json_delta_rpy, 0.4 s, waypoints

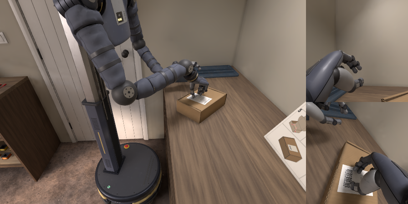R 484 41 955, 0 7 -100, 75 66 4, 29, tips 15 25 125, 24 69 125, 7 69 125, -10 40 66, -21 39 60. L 486 231 1005, 95 0 -32, -28 -47 -84, 20, tips 15 -30 124, 24 -64 125, 7 -64 125, -10 -40 66, -22 -39 60. Base. Camera 442 -782 1439, -20 81 -55, 98 21 -5

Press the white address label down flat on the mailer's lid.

{"right": {"position": {"x": -19.4, "y": 13.3, "z": -9.1}, "rotation": {"roll": 0.1, "pitch": -0.1, "yaw": 0.0}, "grip": 0.31, "thumb": {"thumb_x": -0.3, "thumb_y": -0.9, "thumb_z": -0.8}, "index": {"index_x": 0.0, "index_y": -0.1, "index_z": -0.4}, "middle": {"middle_x": 0.0, "middle_y": 0.2, "middle_z": 0.1}, "ring": {"ring_x": 0.1, "ring_y": 0.1, "ring_z": -0.9}, "little": {"little_x": -0.1, "little_y": 0.0, "little_z": -0.5}}, "left": {"position": {"x": -0.4, "y": 0.0, "z": 0.3}, "rotation": {"roll": 0.1, "pitch": 0.0, "yaw": 0.3}, "grip": 0.21, "thumb": {"thumb_x": -0.2, "thumb_y": 0.0, "thumb_z": 0.0}, "index": {"index_x": 0.5, "index_y": 0.5, "index_z": 0.4}, "middle": {"middle_x": 0.0, "middle_y": 0.3, "middle_z": -0.7}, "ring": {"ring_x": 0.0, "ring_y": -0.1, "ring_z": -0.2}, "little": {"little_x": 0.5, "little_y": 0.1, "little_z": -0.3}}}
